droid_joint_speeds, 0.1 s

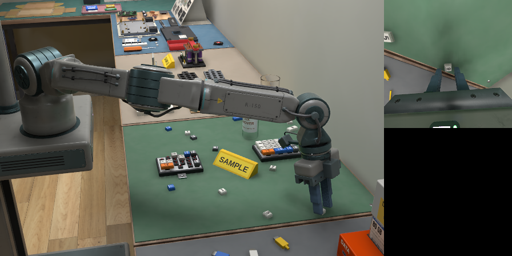R joints -129 -83 -112 40 -80 71 -134, 687 -436 22, 13 -22 -97, 84 54 -1, 28. Torso joints 478. Base. Camera 249 -1245 652, 15 88 -44, 98 -18 -2

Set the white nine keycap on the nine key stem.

[0.02, -0.02, -0.01, 0.04, -0.01, -0.03, 0.03, 0.75, 0.000, 0.000, 0.000, 0.00]
